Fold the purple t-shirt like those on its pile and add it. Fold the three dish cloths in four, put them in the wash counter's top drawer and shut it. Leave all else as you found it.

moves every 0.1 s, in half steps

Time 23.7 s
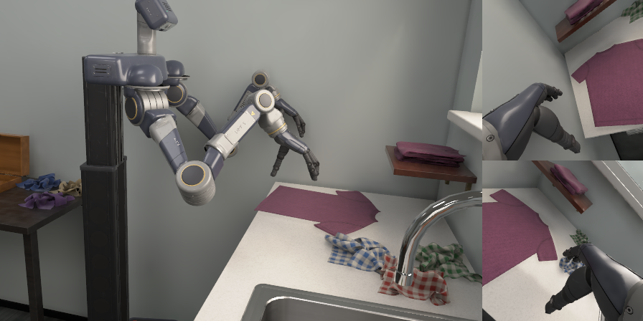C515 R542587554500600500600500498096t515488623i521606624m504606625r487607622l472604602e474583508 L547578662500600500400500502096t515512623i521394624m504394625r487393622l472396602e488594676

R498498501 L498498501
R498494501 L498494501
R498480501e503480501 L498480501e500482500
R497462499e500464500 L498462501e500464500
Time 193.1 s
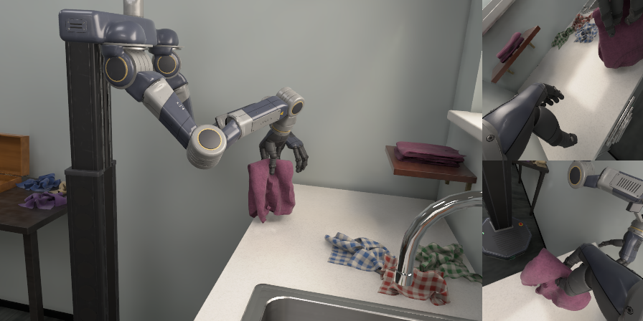C515 R526591573508598482463519591003t514535624i521552626m508554626r487548622l472586610e479561515 L547602630499600500422499563078t515500624i521407626m504407625r487406622l473407608e460584652

R504494494507530501500
R501496493509530500500
R501496493508530498500
R502496495506528499500
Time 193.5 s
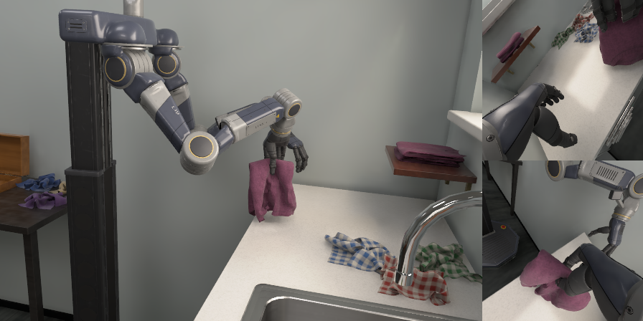C515 R527590572504599487485513598003t514535624i521552626m508554627r487548622l472586610e474565514 L547602630499600500422499563078t515500624i521407626m504407625r487406622l473407608e460584652

R501496497504518500500
hold
hold
hold
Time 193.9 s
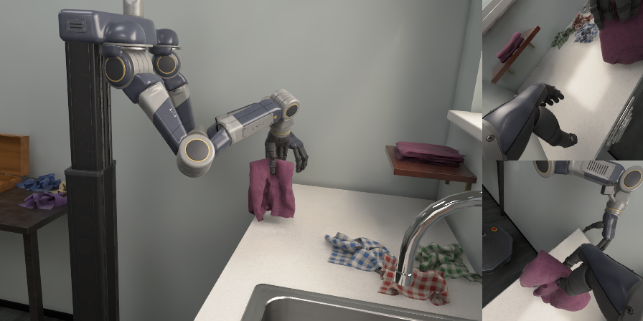C515 R527590572503599489493511599003t513535624i521552626m508554627r487548622l472586610e473567513 L547602630499600500422499563078t515500624i521407626m504407625r487406622l473407608e460584652

hold
R500498496502512499500
R502496495506526499500
R502496495509532500500
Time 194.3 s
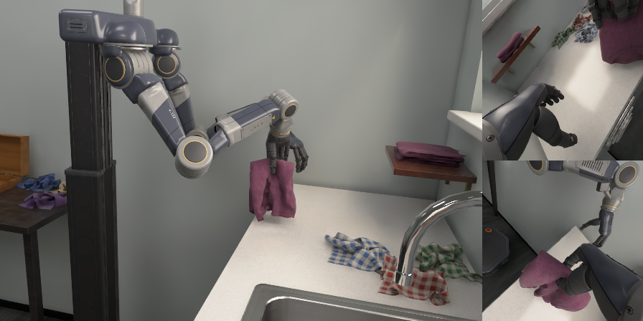C515 R528590571502600490502509600003t513535624i521552626m508554627r487548622l472586610e471568513 L547602630499600500422499563078t515500624i521407626m504407625r487406622l473407608e460584652

R502496495509530500500
R504496494507530501500
R504496494507530501500
R505496496506530499500e480512496
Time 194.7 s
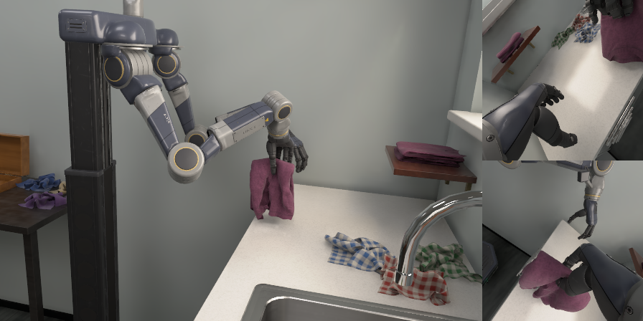C515 R529589570500600496525504597003t513535624i521552626m508554627r487548622l472586610e466572513 L547602630499600500422499563078t515500624i521407626m504407625r487406622l473407608e460584652

R505496497508530498500
R505496496507530496500
R505494497506530495500
R505494497508530494500
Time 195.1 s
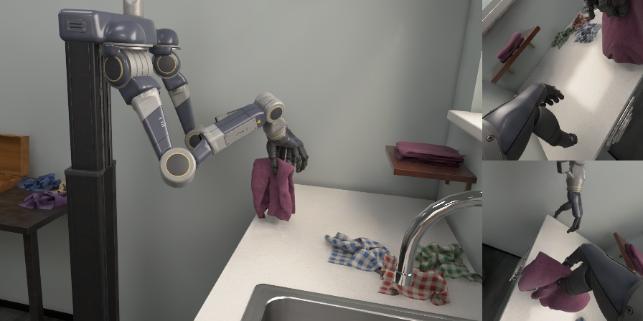C515 R531588570502600501547498588003t512535624i521552626m508555627r487548622l472586610e461575513 L547602630499600500422499563078t515500624i521407626m504407625r487406622l473407608e460584652

R505494497507530492500
R506494499507530492500
R507494501507530492500
R509494500507528492500
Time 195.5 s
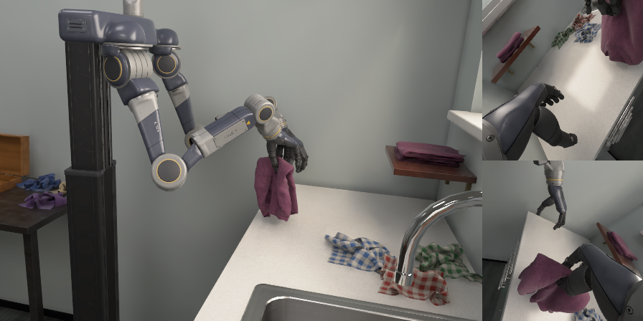C515 R533587570508599506565490575003t512535624i521552626m508555627r487549622l472586610e455580516 L547602630499600500422499563078t515500624i521407626m504407625r487406622l473407608e460584652

R509492500507528492500
R509492500505530493500
R512492501505530493500
R512492501507530492500
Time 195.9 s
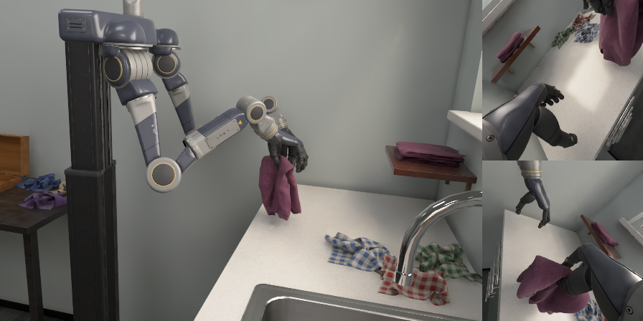C515 R536586570515598508580483558003t511536624i521552626m508555627r487549622l472586610e451583519 L547602630499600500422499563078t515500624i521407626m504407625r487406622l473407608e460584652

R512490501507530492500
R513490500507528492500
R513490500506528490500
R513488498506526486500
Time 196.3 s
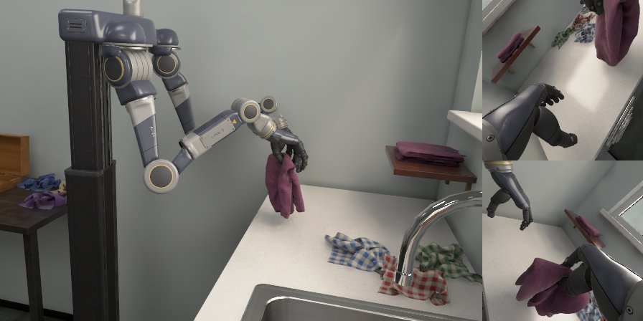C515 R540584570523597509589475538003t511536624i521552626m508555627r487549622l472586610e449584523 L547602630499600500422499563078t515500624i521407626m504407625r487406622l473407608e460584652

R513486498504522480500
R514484497502522477500
R517480498504520476500
R518476500504518476500
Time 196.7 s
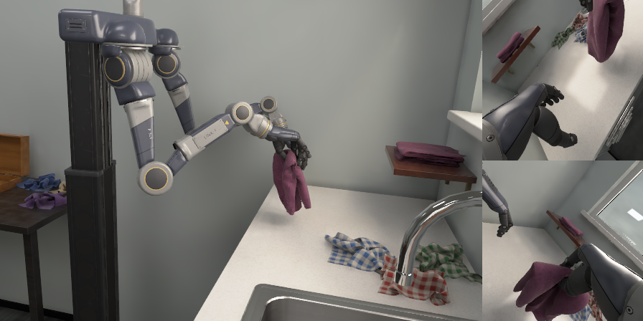C515 R544580569540591507589460522003t510536624i521552626m508555627r487549622l472586610e444587526 L547602630499600500422499563078t515500624i521407626m504407625r487406622l473407608e460584652

R519476497503518479500
R519476497503516479500
R517476498504514480500
R517478498502514481500
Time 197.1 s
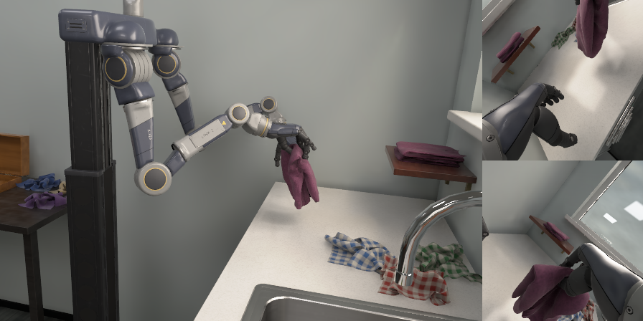C515 R549575569554584504583446510002t510536623i521552626m508556627r487549622l472586610e443587529 L547602630499600500422499563078t515500624i521407626m504407625r487406622l473407608e460584652

R517478498503514483500t510538480
R515480499502512486500
R514480497502512486500
R512482497503510488500
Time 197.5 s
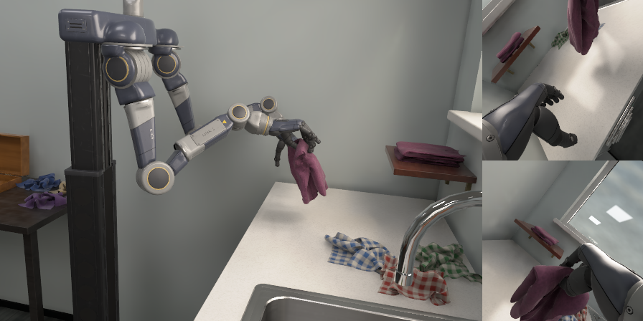C515 R554571568564577499577436502002t510536623i521552626m508556627r487549622l472586610e444587530 L547602630499600500422499563078t515500624i521407626m504407625r487406622l473407608e460584652

R511484499501508488500
R509486500500506491500
R506488499501506493500e512496497
R505490497501506493500e511498495
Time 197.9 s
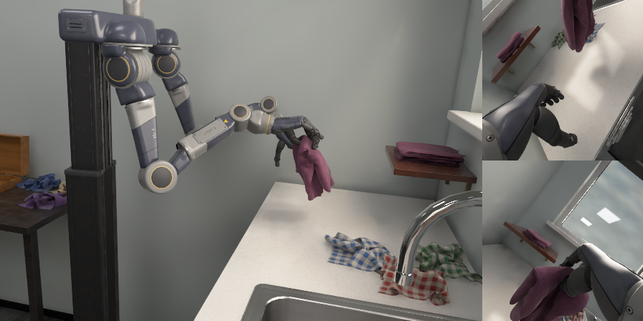C515 R556568568569573496573431497002t510536623i521552626m508556627r487549622l472586610e446587530 L547602630499600500422499563078t515500624i521407626m504407625r487406622l473407608e460584652

R504492498501504493500
R502494499
R499496498
R497498499500502500500
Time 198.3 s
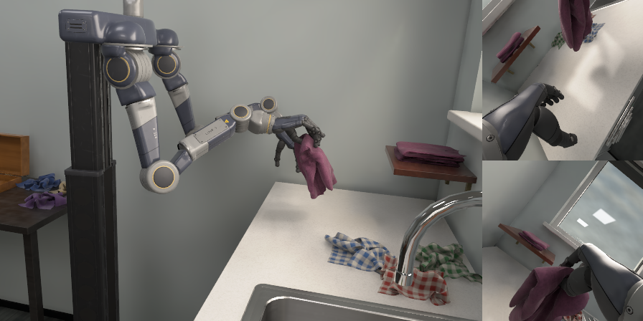C515 R557566568571571496571429496002t509537623i521552626m508556628r487549622l472586610e447587530 L547602630499600500422499563078t515500624i521407626m504407625r487406622l473407608e460584652

R497498499
hold
hold
hold
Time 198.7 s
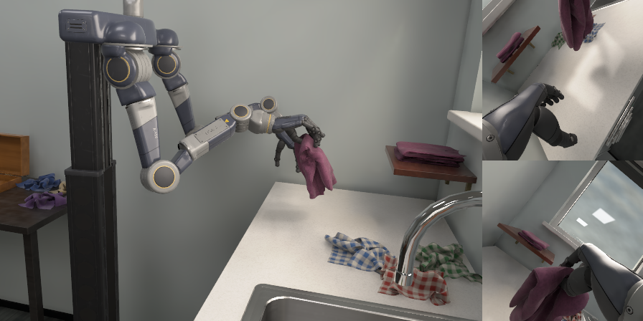C515 R558566568570571495571429495002t509537623i521552626m508556628r487549622l472586610e447587530 L547602630499600500422499563078t515500624i521407626m504407625r487406622l473407608e460584652

hold
hold
hold
hold
